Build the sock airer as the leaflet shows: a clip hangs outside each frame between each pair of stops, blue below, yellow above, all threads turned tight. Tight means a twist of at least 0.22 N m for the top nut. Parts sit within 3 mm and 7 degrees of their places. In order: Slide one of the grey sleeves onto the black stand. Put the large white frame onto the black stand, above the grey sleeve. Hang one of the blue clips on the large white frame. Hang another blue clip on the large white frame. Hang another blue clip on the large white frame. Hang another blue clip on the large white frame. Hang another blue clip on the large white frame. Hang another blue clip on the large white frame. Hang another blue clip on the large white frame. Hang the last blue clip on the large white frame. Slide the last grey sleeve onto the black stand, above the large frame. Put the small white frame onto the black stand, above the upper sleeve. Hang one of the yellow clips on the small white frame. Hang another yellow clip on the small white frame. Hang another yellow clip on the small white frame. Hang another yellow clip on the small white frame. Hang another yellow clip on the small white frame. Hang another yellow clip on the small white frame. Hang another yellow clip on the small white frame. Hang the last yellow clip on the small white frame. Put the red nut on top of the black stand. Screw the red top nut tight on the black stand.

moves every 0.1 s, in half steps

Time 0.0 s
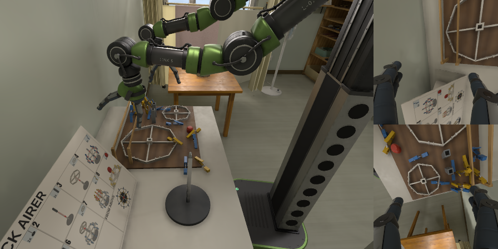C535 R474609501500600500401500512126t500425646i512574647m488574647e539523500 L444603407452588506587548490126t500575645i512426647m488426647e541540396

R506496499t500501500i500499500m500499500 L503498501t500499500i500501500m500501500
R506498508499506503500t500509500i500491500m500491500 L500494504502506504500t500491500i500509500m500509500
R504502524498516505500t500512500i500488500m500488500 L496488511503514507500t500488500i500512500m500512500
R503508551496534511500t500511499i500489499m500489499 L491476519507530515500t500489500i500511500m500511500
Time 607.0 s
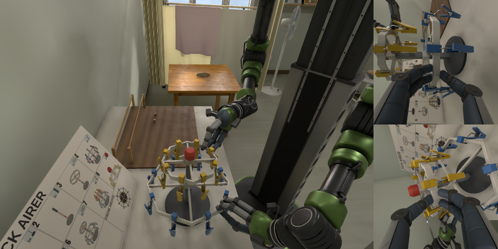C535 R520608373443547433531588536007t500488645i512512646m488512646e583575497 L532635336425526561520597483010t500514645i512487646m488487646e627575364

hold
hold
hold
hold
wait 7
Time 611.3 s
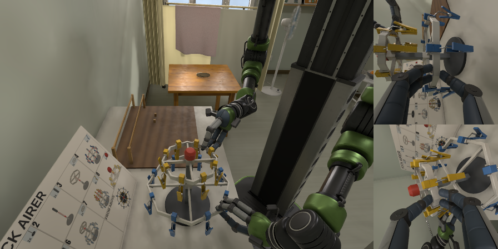C535 R520608374443547433530588536010t500487645i512514646m488514646e584575497 L532635335427526563519597483010t500514645i512487646m488487646e624574362

R503498501t500495500i500504500m500504500
R509494509t500486500i500513500m500513500
R514486518498500501500t500484500i500514500m500515500
R522470525496506500500t500488500
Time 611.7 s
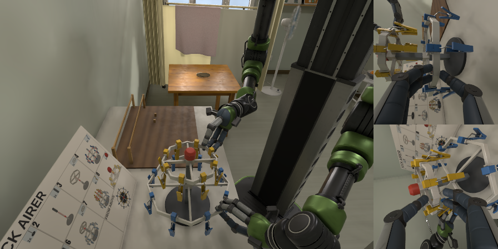C535 R521607375444547432530588536033t500474645i512525646m488524646e584574498 L531635335428526565519597483010t500514645i512487646m488487646e624574361

R522454525490512498500m500506500
R514440511483528497500
R500430496475544494500
R489428481472558486500
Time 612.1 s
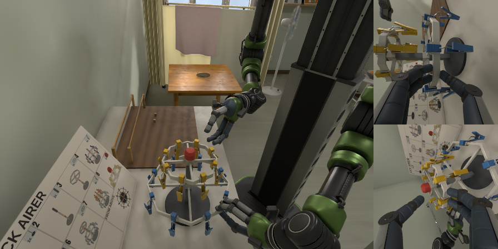C535 R523597377435542436536590524044t500469645i512530646m488530646e580574500 L531635335428526565519597483010t500514645i512487646m488487646e624574361

R483432472473564479500
R482438469479566472500
R481444467483566466500
R478452466488564459500
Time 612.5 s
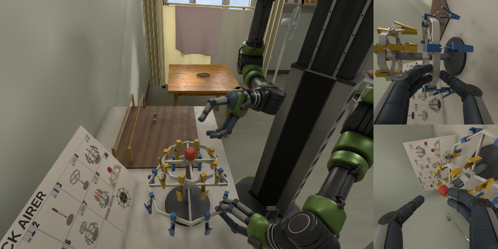C535 R519587373422544455550586497044t500469645i512530646m488530646e575579481 L531635335428526565519597483010t500514645i512487646m488487646e624574361

R476460467492560453500
R476468467498552446500
R474476468500546441500
R473486468504538435500
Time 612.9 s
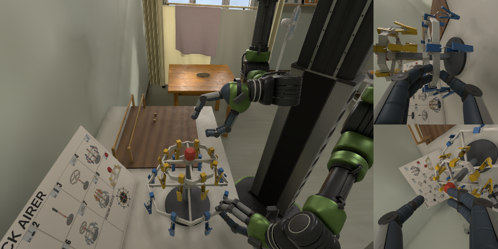C535 R515581367429568482570566471044t500469645i512530646m488530646e573578455 L531635335428526565519597483010t500514645i512487646m488487646e624574361

R471496469506532431500
R470506472507522429500
R470512472509514428500
R471524474509506428500
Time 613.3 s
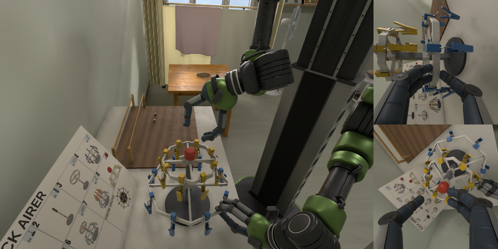C535 R511582362456589493584538461044t500469645i512530646m488530646e566573435 L531635335428526565519597483010t500514645i512487646m488487646e624574361

R471534476509500432500
R477548482508496444500
R484556488503494459500
R493558494503496477500
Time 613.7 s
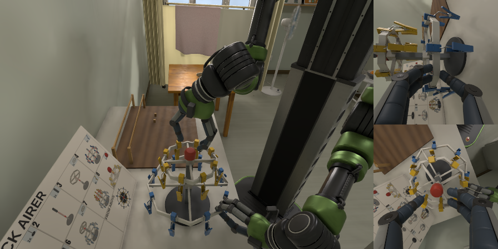C535 R506591358496600499593504463044t500469645i512530646m488530646e557567426 L531635335428526565519597483010t500514645i512487646m488487646e624574361

R498552501
R501538502
R501524502
R501512502498500501500
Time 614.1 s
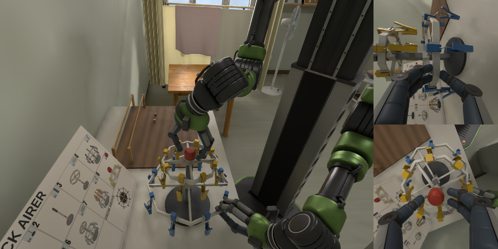C535 R506598358500600500593500464044t500469645i512530646m488530646e556568427 L531635335428526565519597483010t500514645i512487646m488487646e624574361

hold
hold
hold
hold
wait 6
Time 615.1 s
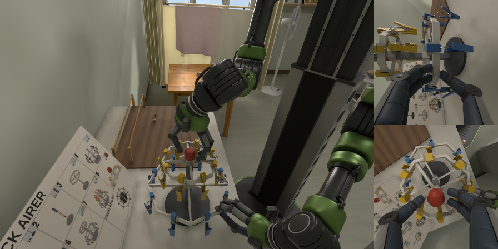C535 R506599358500600499593500464044t500469645i512530646m488530646e556568427 L531635335428526565519597483010t500514645i512487646m488487646e624574361

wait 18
Li500509497m500509496
hold
hold
hold
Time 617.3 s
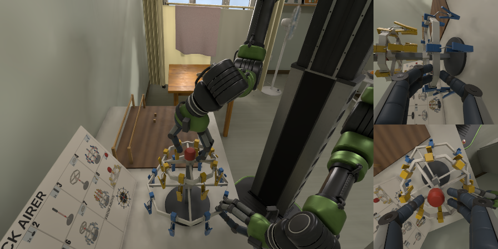C535 R506599358500600499593500464044t500469645i512530646m488530646e556568427 L531635335428526565519597483010t500514645i512487647m488487645e624574361

hold
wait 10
Rt500503500i500497500m500497500
Rt500505500i500496500m500495500
Ri500496500
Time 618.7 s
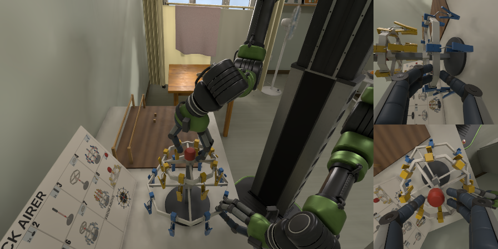C535 R506599358500600499593500464042t500470645i512529646m488529646e556568427 L531635335428526565519597483010t500514645i512487647m488487645e624574361

Rt500505500i500496500m500495500
Rt500505500i500496500m500495500
Rt500505500i500496500
Rt500505500i500496500m500495500
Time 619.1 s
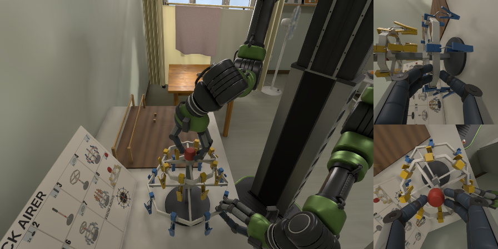C535 R506599358500600499593500464029t500477645i512523646m488522646e556568427 L531635335428526565519597483010t500514645i512487647m488487645e624574361

Rt500499500i500496500m500496500
Rt500499500i500496500m500495500
R503498503502496499500t500506498i500497499m500497499
R501498502502474499500t500516495i500492497m500492497
